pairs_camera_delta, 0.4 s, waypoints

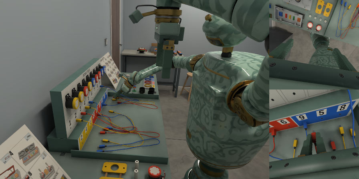R -139 45 1284, -73 61 30, 7 -38 92, 12. L 79 -63 505, -4 93 38, 0 -38 93, 110. Base. Camera 620, 4 -93 -38

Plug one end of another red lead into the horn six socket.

R: position x=-71 y=-1 z=-96 rotation rx=+0.1 ry=+0.1 rz=+0.2 grip=-12 | L: position x=+0 y=+0 z=+0 | base forward=+0 left=+0 turn_left=+0.0
